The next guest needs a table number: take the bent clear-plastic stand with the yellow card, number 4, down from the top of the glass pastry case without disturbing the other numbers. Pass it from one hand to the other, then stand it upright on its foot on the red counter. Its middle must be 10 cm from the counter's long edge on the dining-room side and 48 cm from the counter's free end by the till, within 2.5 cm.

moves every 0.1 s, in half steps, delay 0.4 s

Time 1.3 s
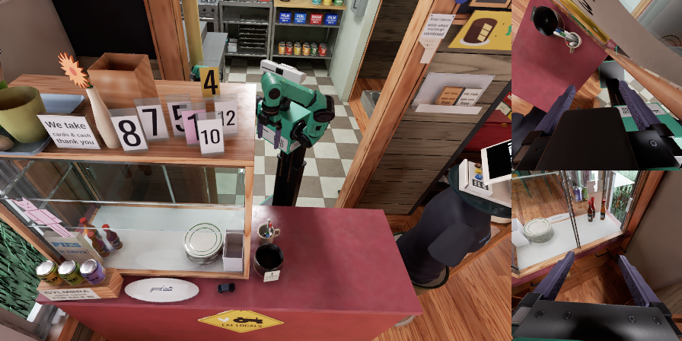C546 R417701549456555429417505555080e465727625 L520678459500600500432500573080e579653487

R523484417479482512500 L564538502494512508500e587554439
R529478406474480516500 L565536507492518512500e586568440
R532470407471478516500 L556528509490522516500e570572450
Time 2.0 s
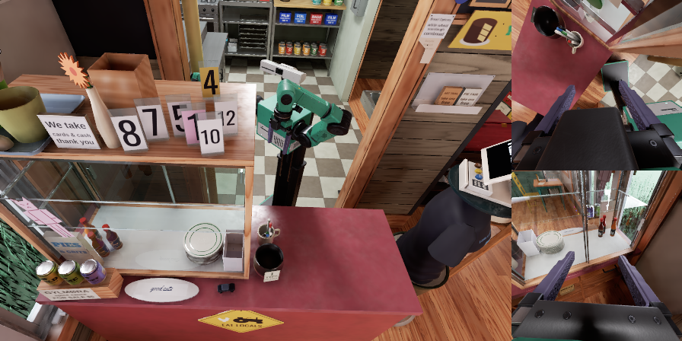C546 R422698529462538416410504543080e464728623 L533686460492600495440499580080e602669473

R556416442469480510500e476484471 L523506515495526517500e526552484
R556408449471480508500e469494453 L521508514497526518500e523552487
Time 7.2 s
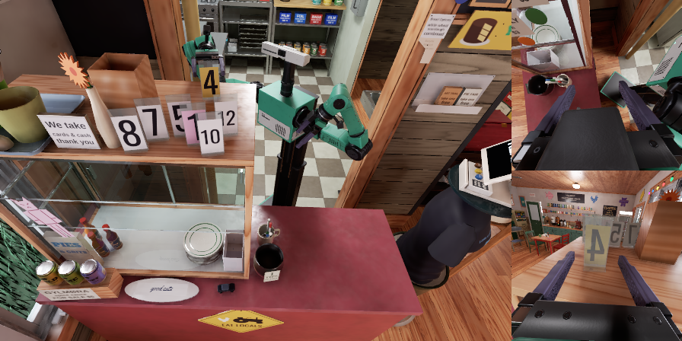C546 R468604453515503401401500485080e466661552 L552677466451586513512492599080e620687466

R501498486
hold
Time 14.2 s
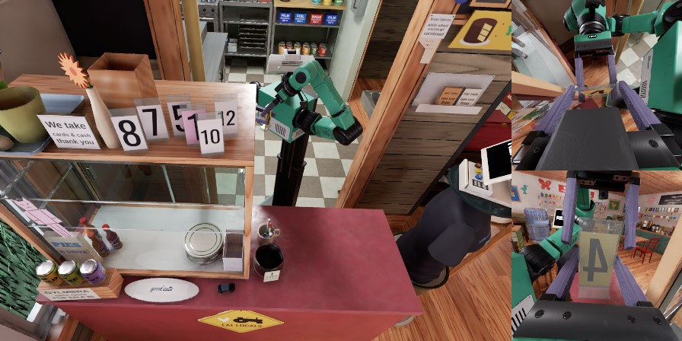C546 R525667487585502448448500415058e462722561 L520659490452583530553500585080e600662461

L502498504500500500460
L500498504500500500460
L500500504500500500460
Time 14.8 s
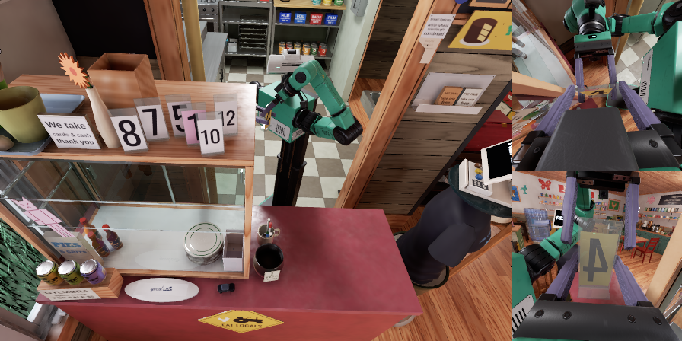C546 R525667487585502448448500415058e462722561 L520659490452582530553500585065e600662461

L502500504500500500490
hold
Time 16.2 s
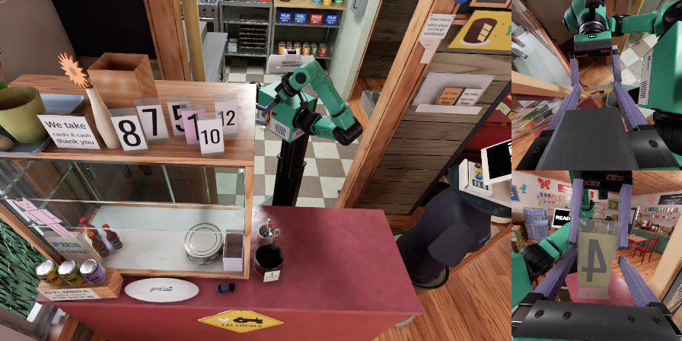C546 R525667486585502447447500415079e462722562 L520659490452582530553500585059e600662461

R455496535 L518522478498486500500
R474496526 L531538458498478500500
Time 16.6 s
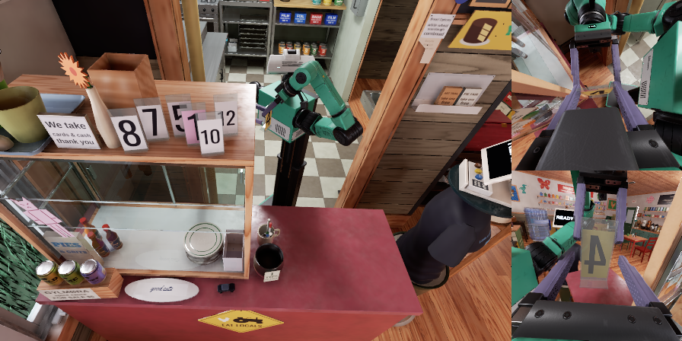C546 R517667492585502447447500415079e460723568 L520660490451582529552500586059e601663461

L553564423500464498500
L549564425500464498500
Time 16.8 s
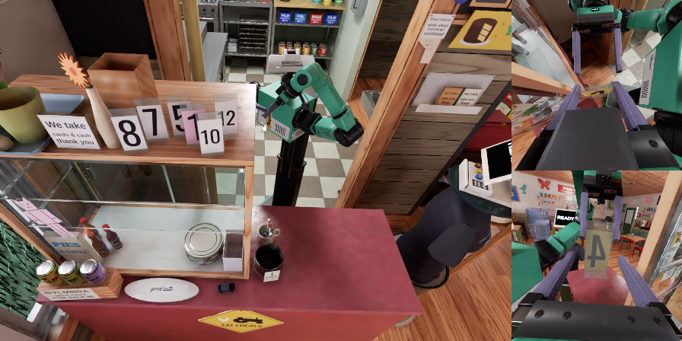C546 R512667495585502447447500415079e459723570 L522663487450582526546501589059e605667461

L545564427498464498500
L543562425498462498500
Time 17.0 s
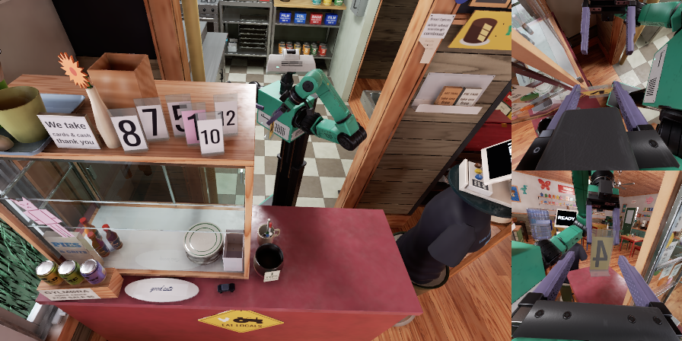C546 R511666496585502447447500415079e459723570 L527669479447582520536500593059e612675462

Re500500500 L543562423498462498500e532560531
L543562421498464498500
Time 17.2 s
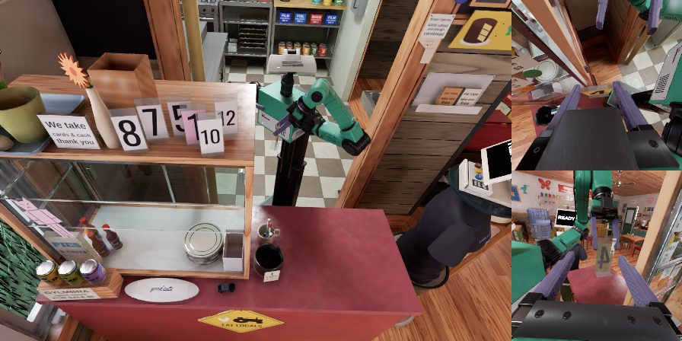C546 R512666495585503447447500415079e459723570 L533676470444582513523500597059e618683465

L541562419498464498500
L539562417500462498500
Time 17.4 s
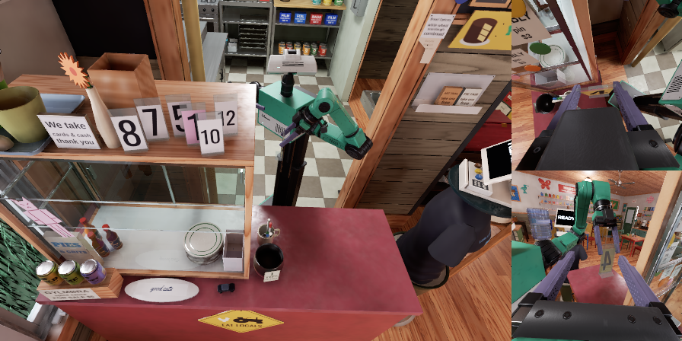C546 R512666496585503447447500415079e459723570 L537683462443582506510500600059e622690468

L535560415498462500500
L533560413498460500500e514522526
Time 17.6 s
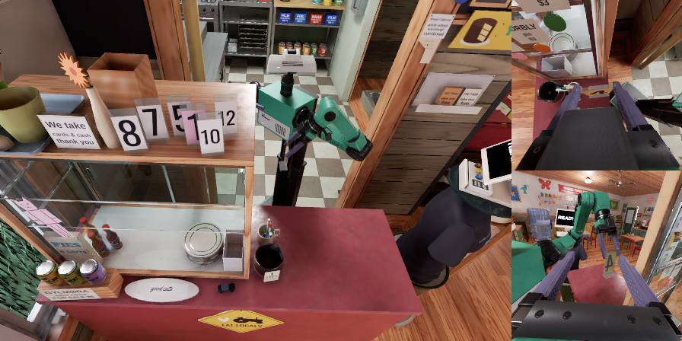C546 R512666496585503447447500415079e459723570 L542690453443582498496500600059e625696472

R500498506 L531558412498460498500e510516518
L529558412498462498500e506508512
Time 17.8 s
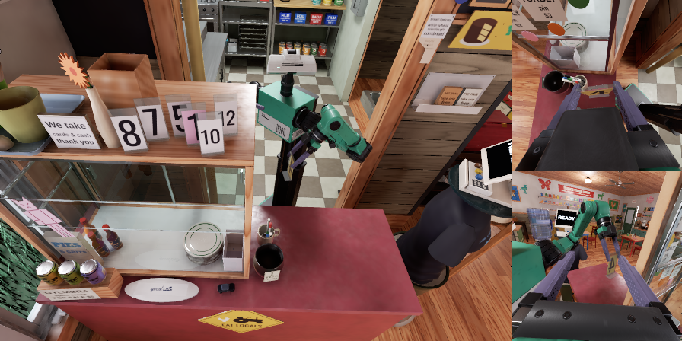C546 R512666496585503447447500415079e459723570 L546697444444583491483500599059e628700476

Re504504494 L527562412498462500500
L527562412498460500500
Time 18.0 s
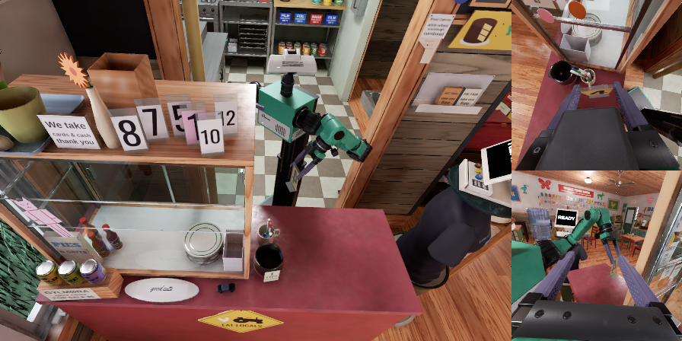C546 R512666496585503447447500415079e459723570 L550704434446583483469500595059e630702479

L527564412498460500500
L525564414496462500500
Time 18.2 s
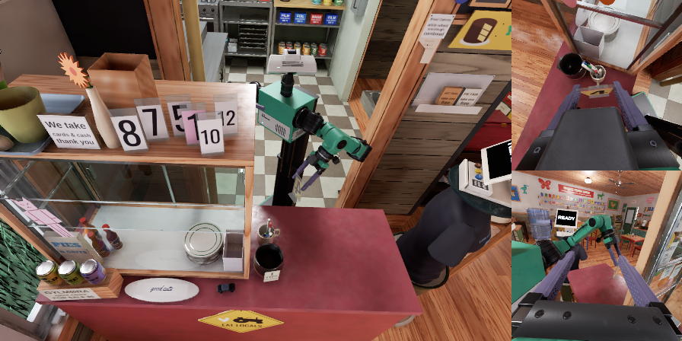C546 R512666496585503447447500415079e459723570 L553711425450583476456500590059e630703480

L523566418496462500500
L523568420498462500500
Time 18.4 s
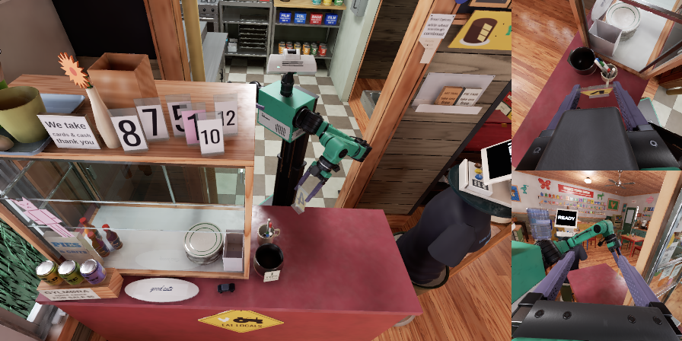C546 R512666496585502447447500415079e460724569 L556718415453583469444499583059e631703481

L523570420498462500500
L521574422498462498500
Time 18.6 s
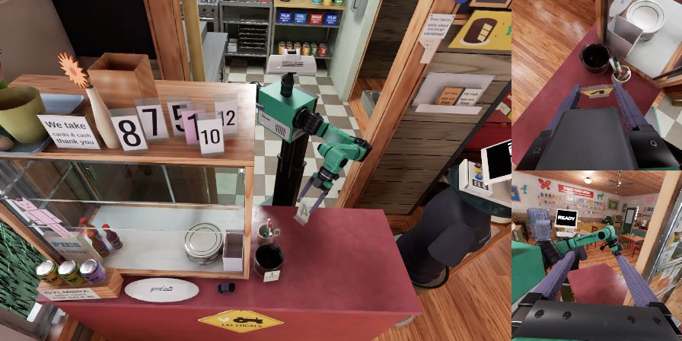C546 R512666496585503447447500415079e460723569 L559725405458583463432499574059e631702480

L519576424498462500500
L519576426496462500500
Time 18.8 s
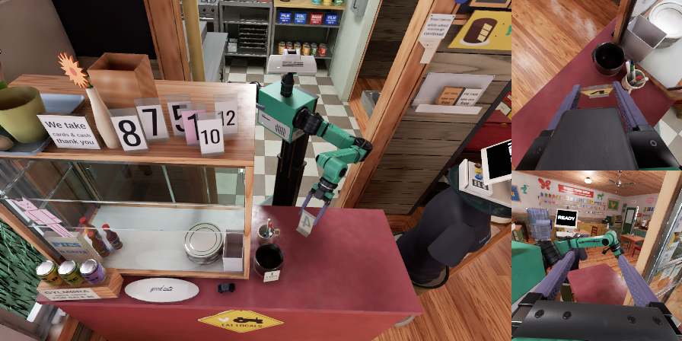C546 R512666496585503447447500415079e460723569 L562733397464583457423500564059e629700478

L519576430496464500500
L517578436498468500500
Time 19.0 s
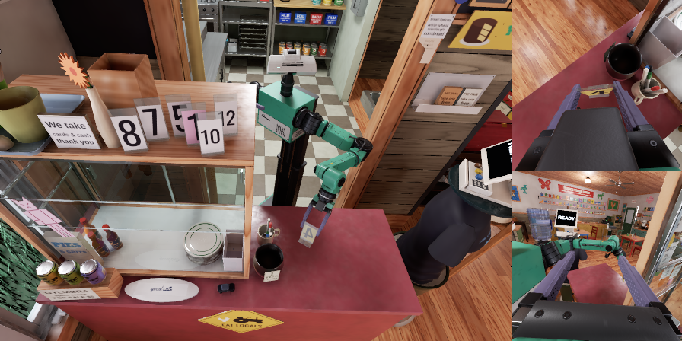C546 R512666496585503447447500415079e460723569 L565741388471583453415500552059e627698474

L515580444498472500500
L511580454498476500500
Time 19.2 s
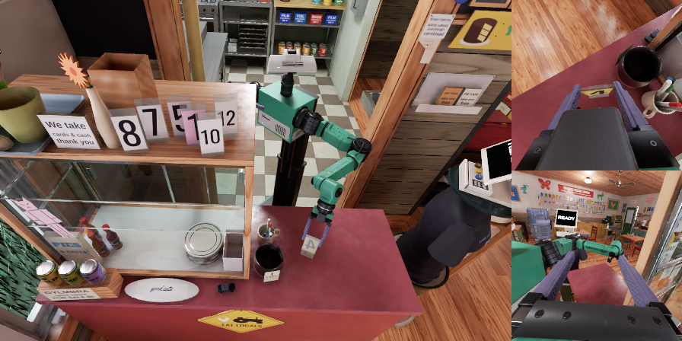C546 R512666496585503447447500415079e460723569 L567750379478583449408500540059e623695469

L507568468498482500500e439514467
L502552482498490500500e456522479
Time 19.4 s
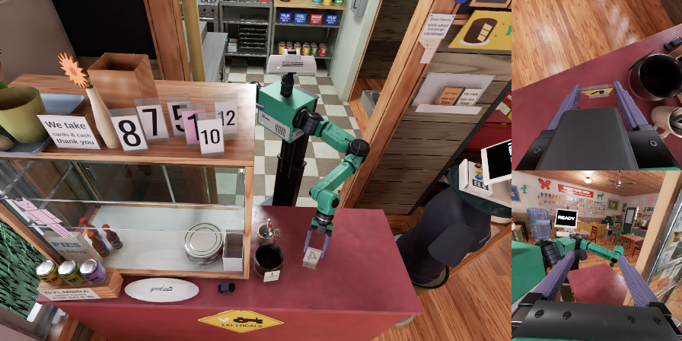C546 R512666496585503447447500415079e460723569 L569759372485583447404500527059e617693464

L500536494498496500500
L498520500
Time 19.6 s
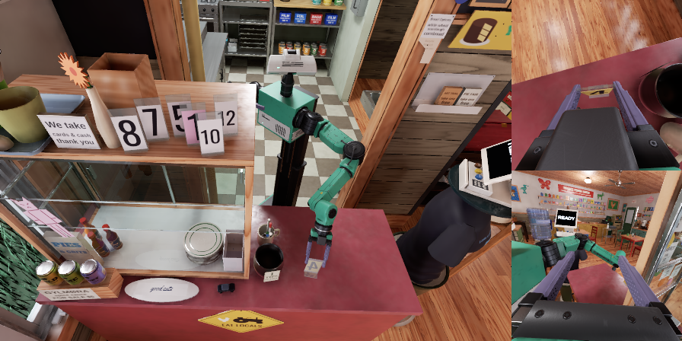C546 R512666496585503447447500415079e460723569 L571768366490583445402500518059e610693459

hold
hold
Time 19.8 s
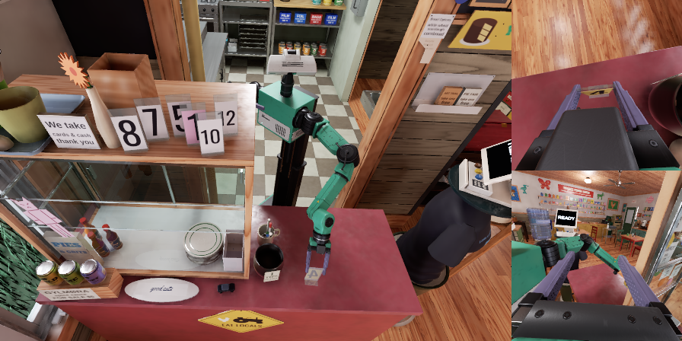C546 R512666495585503447447500415079e460723569 L572776363494583445401500512059e606695457

hold
L498498502
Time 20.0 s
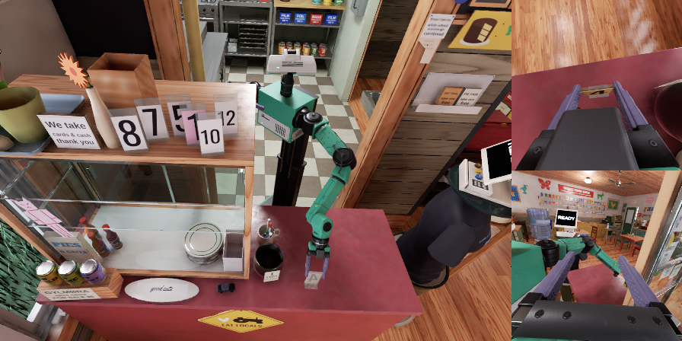C546 R512666496585503447447500415079e460723570 L572779362494583444401500511059e604696456

hold
L500500504
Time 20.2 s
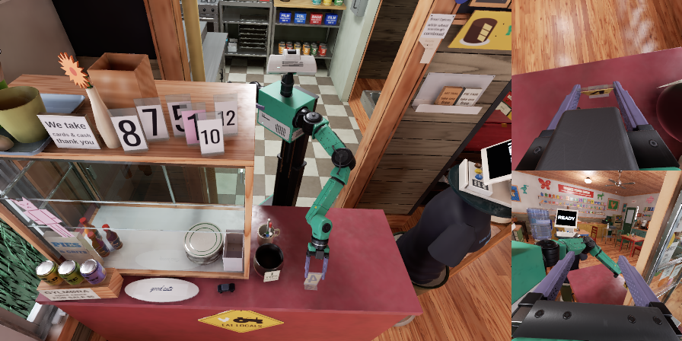C546 R512666496585503447447500415079e460723570 L572780362494583444401500511059e604696456

L500504504
L500506504
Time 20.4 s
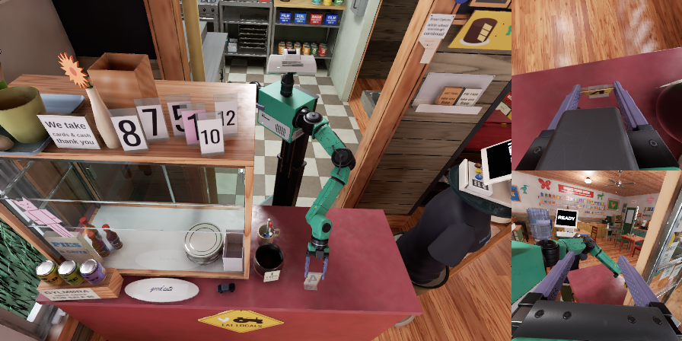C546 R512666496585503447447500415079e460723570 L571780362494583444401500511059e604696456

L500506504
L500506504
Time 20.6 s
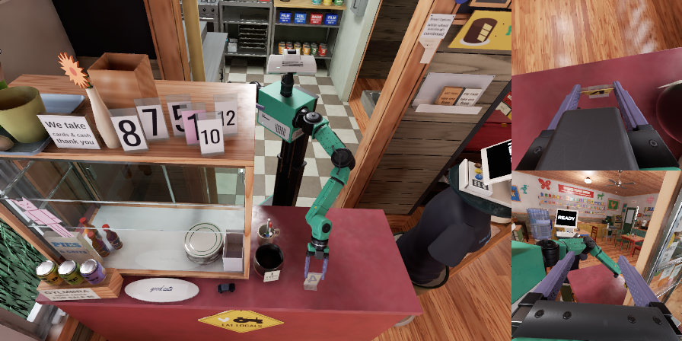C546 R512666496585503447447500415079e460723570 L571780362494583444401500511059e604696456

L500508504
L500512504
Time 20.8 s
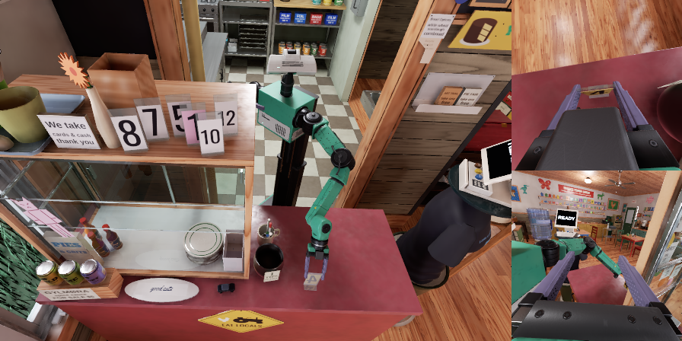C546 R512666496585503447447500415079e460723569 L571782362494583444401500511059e603697456

L500498502
L500498502502500500500
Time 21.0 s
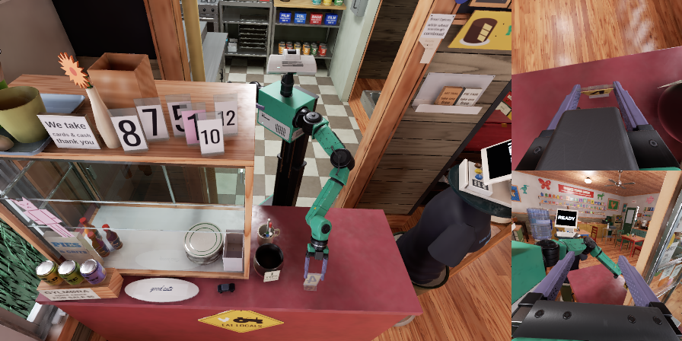C546 R512666496585503447447500415079e460723569 L571782362494582444401501511059e603697456

hold
hold
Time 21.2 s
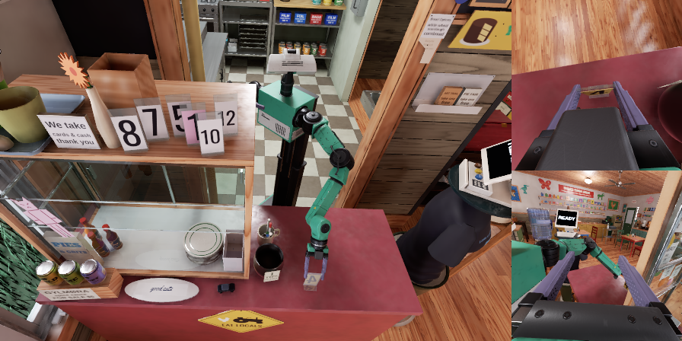C546 R512666497585502447447500415079e460723569 L571782362494582443401501511059e602697455

hold
L502498504
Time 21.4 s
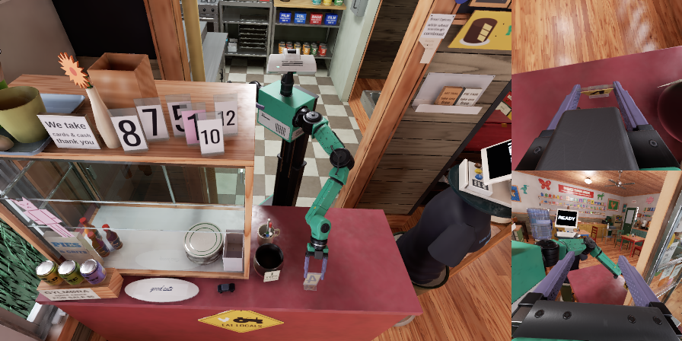C546 R512666496585503447447500415079e460723569 L571782362494583444401500511059e603697456

L502500504500500500521
hold
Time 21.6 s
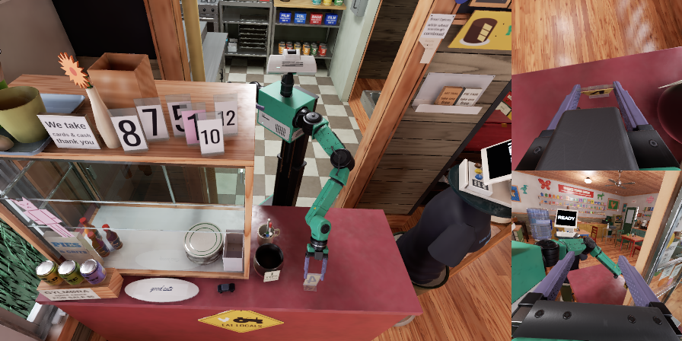C546 R512666496585503447447500415079e460723569 L571782362494582444401500511059e603697456

hold
hold
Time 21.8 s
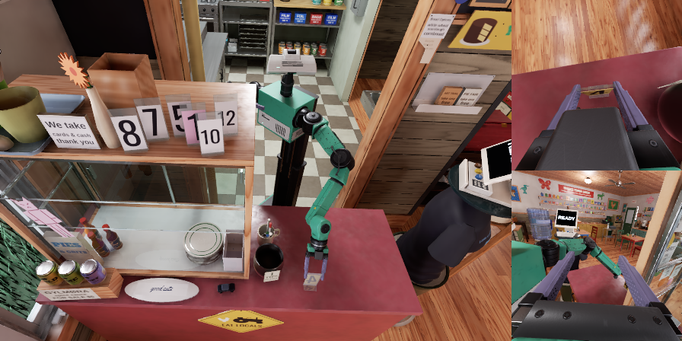C546 R512666496585503447447500415079e460723569 L571782362494582444401500511059e603697456

L500488506
L500476512
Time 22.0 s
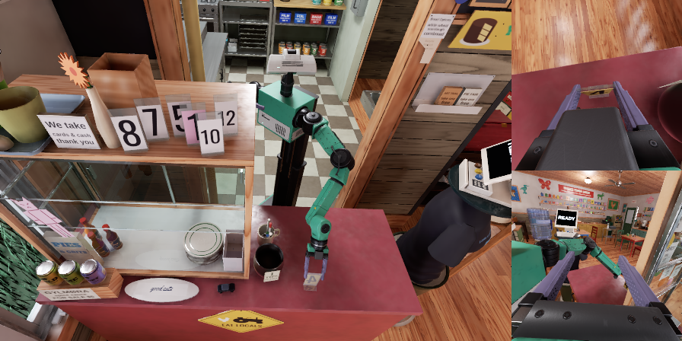C546 R512666496585503447447500415079e460723569 L571782362494582444401501511080e603697456

L502456518
L502432524
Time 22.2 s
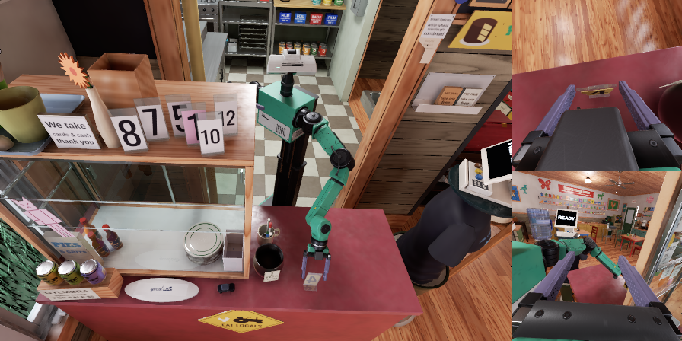C546 R512666496585503447447500415079e460723569 L572782362494582444401500511080e603697456

L502412526
L500402522
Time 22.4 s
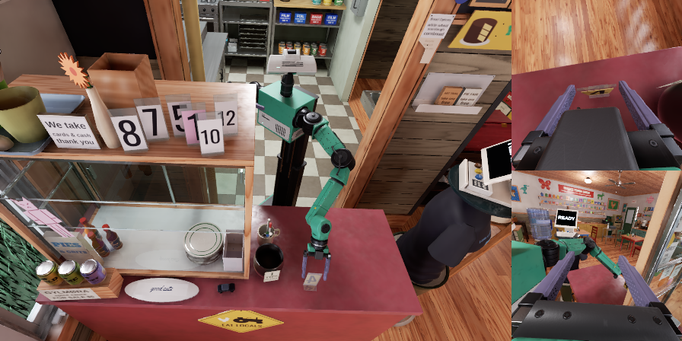C546 R512666496585503447447500415079e460723569 L571780363494582444401501511080e605696456

L498404514
L496416506
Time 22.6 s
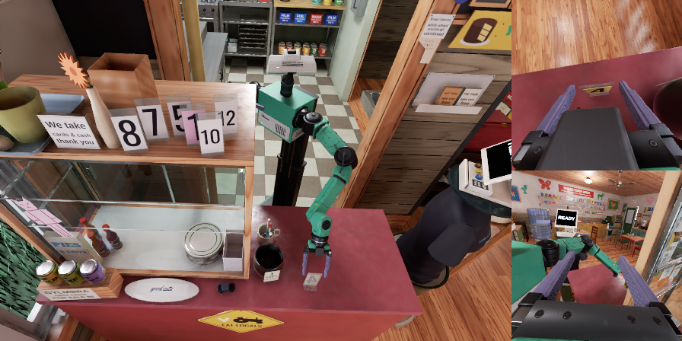C546 R512666496585503447447500415079e460723570 L572774365494582444401500511080e610694459

L496436500
L496456498
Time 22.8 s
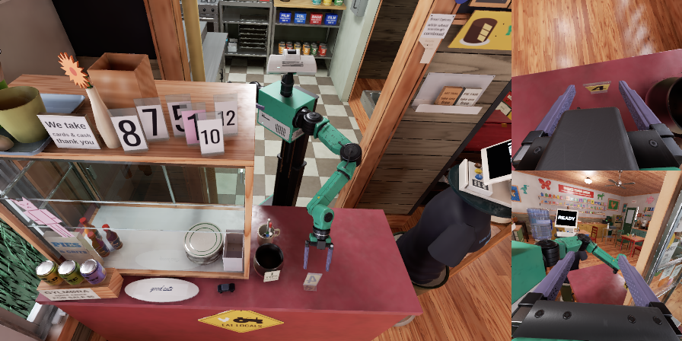C546 R512666496585503447447500415079e460723569 L572763367494582443401500511080e614693462

L498476500
L500488502
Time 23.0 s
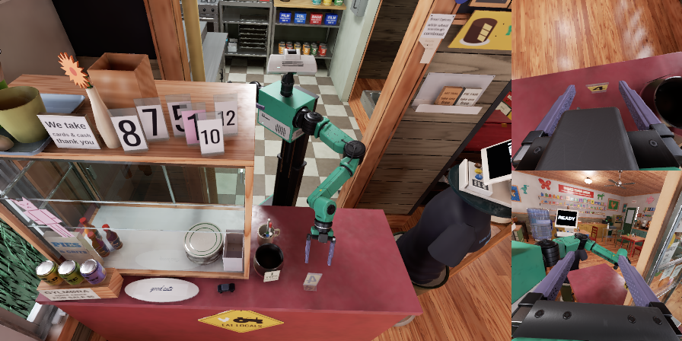C546 R512666496585502447447500415079e460723569 L572754368494582443401500511080e616692463

hold
hold
